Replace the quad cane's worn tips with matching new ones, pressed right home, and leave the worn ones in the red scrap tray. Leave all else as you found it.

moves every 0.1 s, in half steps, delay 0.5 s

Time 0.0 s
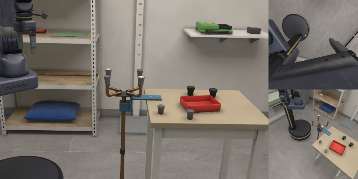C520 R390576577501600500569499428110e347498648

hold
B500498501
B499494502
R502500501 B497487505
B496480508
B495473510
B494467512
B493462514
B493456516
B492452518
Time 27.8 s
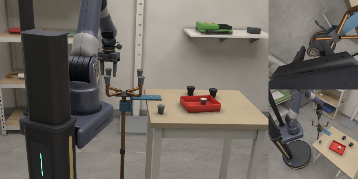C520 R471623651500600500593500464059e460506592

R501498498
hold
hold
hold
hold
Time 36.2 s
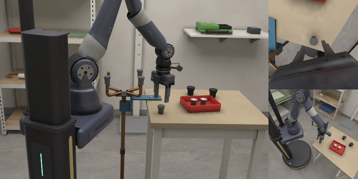C520 R539632588500600500563500422059e492506567

R498544499
R498530499
R500518500
R500508500
hold
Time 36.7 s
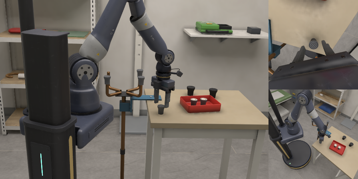C520 R539640588500600500563500422059e498510570

hold
hold
R498500499500500500464
hold
hold
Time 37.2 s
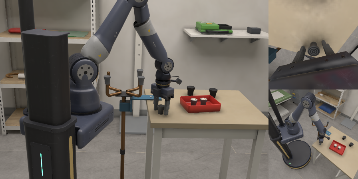C520 R539648588500600500563500422059e503514572

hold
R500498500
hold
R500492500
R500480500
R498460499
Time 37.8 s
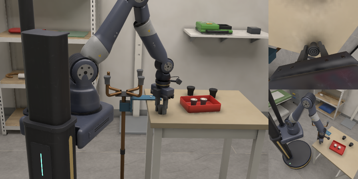C520 R539648588500600500563500422034e503514572

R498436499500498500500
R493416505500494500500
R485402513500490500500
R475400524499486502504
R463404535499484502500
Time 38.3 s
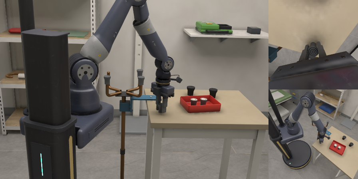C520 R539643588500600500563500422028e500512571

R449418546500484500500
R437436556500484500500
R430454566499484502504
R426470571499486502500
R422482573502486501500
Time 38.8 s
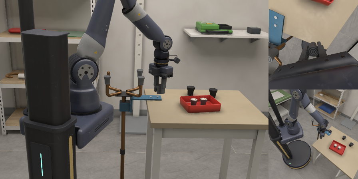C520 R535621592500600500569500428030e484503566

R419492574502484501500
R419498574501484503500
R421498575501484503500
R418498576502486501500
R418498576500486500500
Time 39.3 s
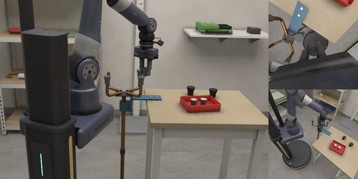C520 R517606609501600499579499439028e468498563

R418500576500484500500
R420502577502484501500
R424508574501486503500
R431518564501486503500
R443528552502490501500
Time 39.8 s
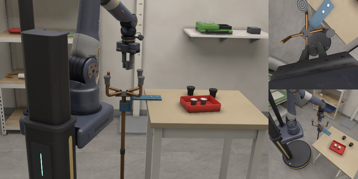C520 R493605631501600499588499452028e462498569

R463538535502496501500
R482538518
R495530506
R497516501
R499506497
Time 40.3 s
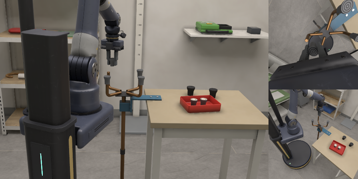C520 R473608649500600500593499463028e459501581

R501500498
R501500498500498500504
hold
hold
R501498498500500500490
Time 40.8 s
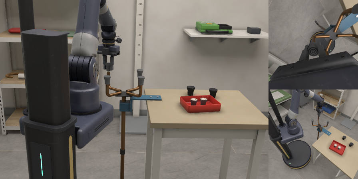C520 R470615652500600500593500464030e459503587

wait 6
R502502496
R503506495
R502508496
R501506498
R501506498
